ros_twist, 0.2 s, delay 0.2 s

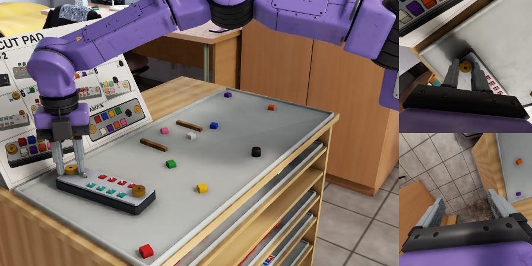R 501 -160 228, 0 0 -100, 0 100 0, 94. L 472 678 49, 0 0 -100, -46 -89 0, 28. Base. Camera -256 939 469, 70 -57 -43, -63 -77 -1

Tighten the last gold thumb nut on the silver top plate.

right_twist: {linear: {x: 0.000, y: 0.000, z: 0.000}, angular: {x: 0.00, y: 0.00, z: 0.00}}
right_gripper: {position: 0.094}
left_twist: {linear: {x: 0.001, y: 0.000, z: -0.002}, angular: {x: -0.02, y: 0.01, z: 0.07}}
left_gripper: {position: 0.028}
cmd_vel: {linear: {x: 0.000, y: 0.000}, angular: {z: 0.00}}
